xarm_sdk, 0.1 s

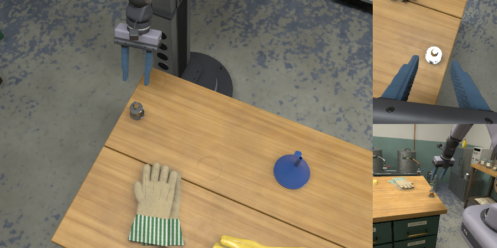R 54 -561 1049, 8 -44 -89, -98 -17 0, 56. Camera 479 -1149 2248, -17 39 -91, 91 40 0
arm.set_servo_cartesian([53.9, -560.9, 1049.4, -179.8, -26.6, -80.1])
arm.set_gripper_position(372)

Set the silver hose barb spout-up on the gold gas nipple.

arm.set_servo_cartesian([53.3, -560.5, 1051.9, -179.8, -26.5, -80.1])
